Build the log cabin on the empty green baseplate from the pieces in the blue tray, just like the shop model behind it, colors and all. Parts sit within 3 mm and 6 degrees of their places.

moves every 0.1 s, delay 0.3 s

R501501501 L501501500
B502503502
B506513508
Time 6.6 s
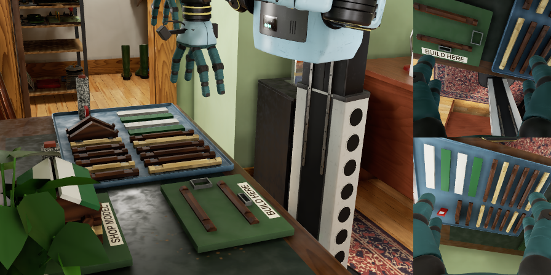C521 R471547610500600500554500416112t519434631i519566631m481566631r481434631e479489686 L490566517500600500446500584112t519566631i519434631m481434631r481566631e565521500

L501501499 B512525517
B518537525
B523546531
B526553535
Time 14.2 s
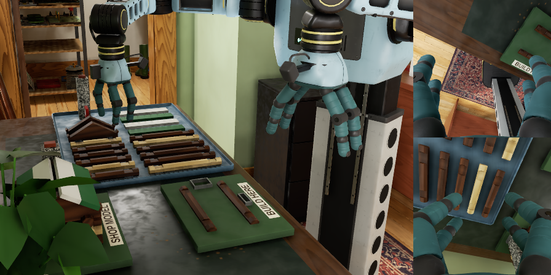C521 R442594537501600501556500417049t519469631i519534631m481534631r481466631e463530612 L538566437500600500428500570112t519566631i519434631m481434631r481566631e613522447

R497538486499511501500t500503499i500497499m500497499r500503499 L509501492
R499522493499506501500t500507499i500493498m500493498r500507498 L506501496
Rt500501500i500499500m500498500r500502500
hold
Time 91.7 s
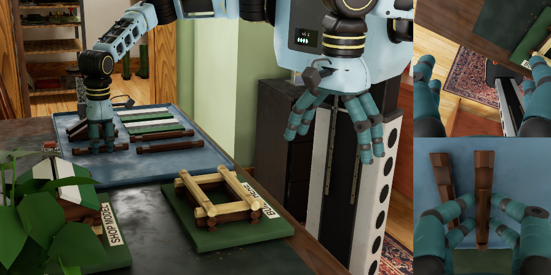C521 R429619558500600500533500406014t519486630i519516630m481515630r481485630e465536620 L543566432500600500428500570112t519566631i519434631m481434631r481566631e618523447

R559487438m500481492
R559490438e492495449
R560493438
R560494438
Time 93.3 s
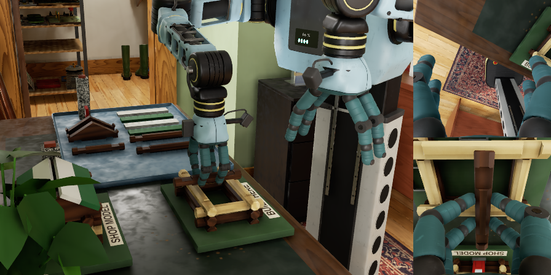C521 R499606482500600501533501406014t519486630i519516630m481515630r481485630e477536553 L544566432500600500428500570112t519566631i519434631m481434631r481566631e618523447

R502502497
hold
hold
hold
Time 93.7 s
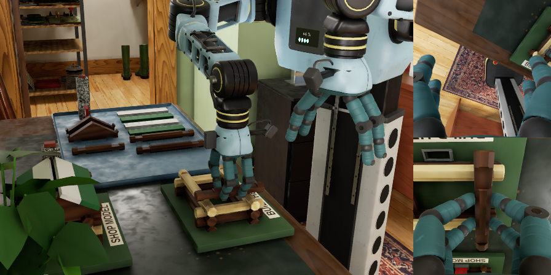C521 R508607473500600501533501406014t519486630i519516630m481515630r481485630e486538545 L544566432500600500428500570112t519566631i519434631m481434631r481566631e618523447

hold
hold
R499500503
hold
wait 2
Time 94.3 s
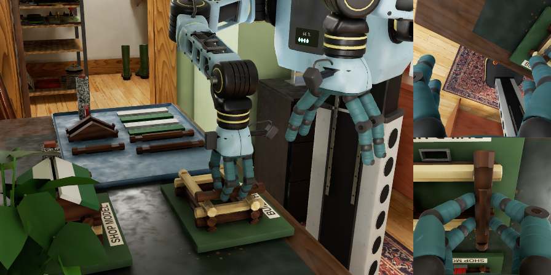C521 R508607472500600500533500406014t519486630i519516630m481515630r481485630e486538544 L544566432500600500428500570112t519566631i519434631m481434631r481566631e618523447

hold
R500503501499499500500
R501506501498498500500
R501509502
R500511502
R500510502
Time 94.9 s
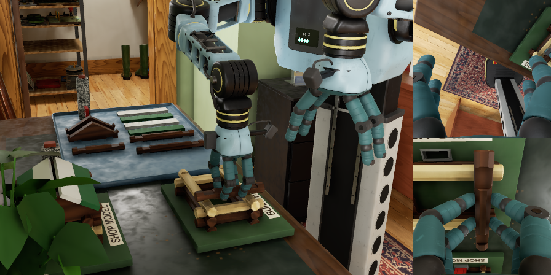C521 R507607473500600500533500406014t519486630i519516630m481515630r481485630e486538545 L544566432500600500428500570112t519566631i519434631m481434631r481566631e618523447

R500509501
hold
R500503501
hold
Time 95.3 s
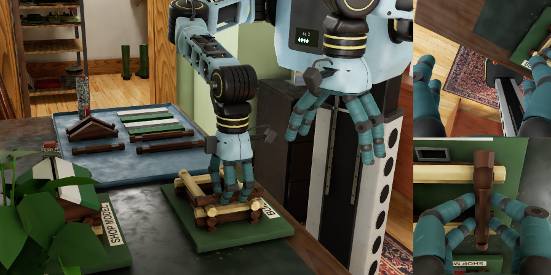C521 R508610473500600499534499406014t519486630i519516630m481515630r481485630e486539545 L544566432500600500428500570112t519566631i519434631m481434631r481566631e618523447

hold
Rt500505499i500490497m500491497r500509497
Rt500499500i500499500m500500501r500499500
Rt500498500i500502500m500502500r500498500
Rt500496500i500504500m500504500r500496500
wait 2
Rt500498500m500502500r500498500
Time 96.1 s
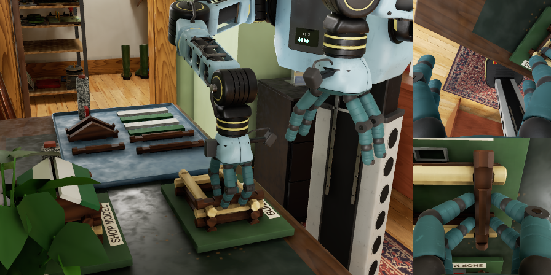C521 R508611473500600499534499406017t519484631i519518631m481517631r481483631e486540545 L544566432500600500428500570112t519566631i519434631m481434631r481566631e618523447

Rt500498500
R500496502t500498500i500501500
R500489502m500501500r500499500
R494481508
R485477518
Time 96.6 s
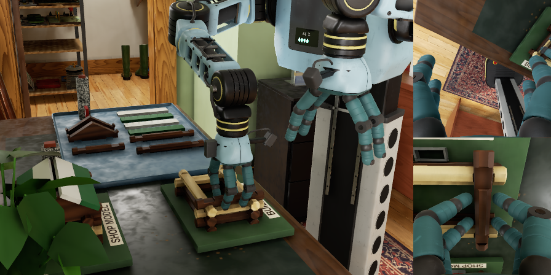C521 R508612473500600499534499406024t519480631i519521631m481520631r481480631e486540545 L544566432500600500428500570112t519566631i519434631m481434631r481566631e618523447

R471480533e468482532
R459486547e460484545
R450494558e458486555
R446501563
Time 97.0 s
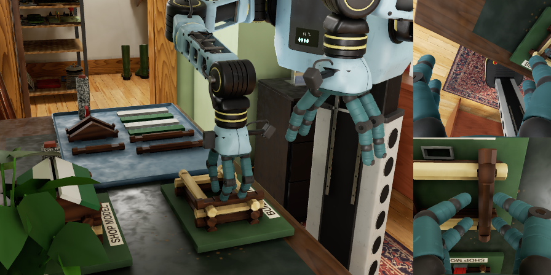C521 R506607474500600498534499406026t519479631i519521631m481521631r481479631e483538547 L544566431500600500428500570112t519566631i519434631m481434631r481566631e618523447

R445504565
R446507566
R446509567501501500500e479498569
R447511567e485497568
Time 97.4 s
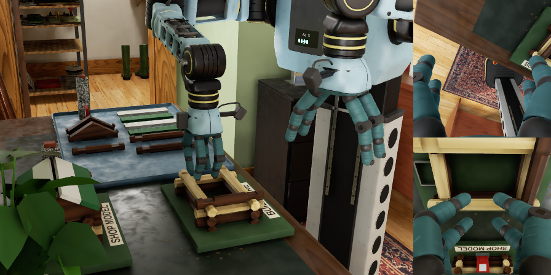C521 R492603490500600497534498406026t519479631i519521631m481521631r481479631e470533564 L544566432500600500428500570112t519566631i519434631m481434631r481566631e618523447

R446512567e491497566
R446512567
R446511566
R447512567502500500500
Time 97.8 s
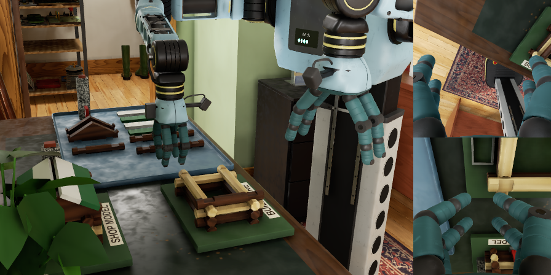C521 R474605511500600497534498406026t519479631i519521631m481521631r481479631e462533586 L544566432500600500428500570112t519566631i519434631m481434631r481566631e618523447

R447512566
R447512566e511499548
R446512565501501500500
R446512565
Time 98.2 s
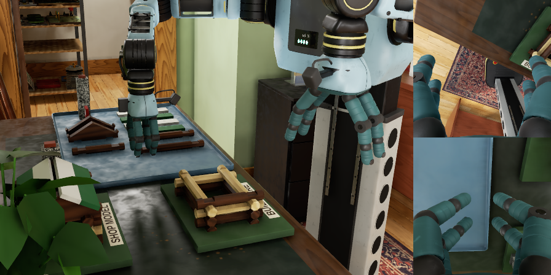C521 R457609532500600498534498406026t519479631i519521631m481521631r481479631e462534607 L543566432500600500428500570112t519566631i519434631m481434631r481566631e618523447

R448513562
R452513557
R461514545
R473515531
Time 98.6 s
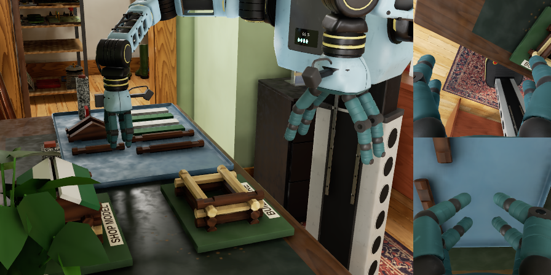C521 R439612553501600499533498406026t519479631i519521631m481521631r481479631e466534621 L543566432500600500428500570112t519566631i519434631m481434631r481566631e618523447

R485513518
hold
R498504503
hold
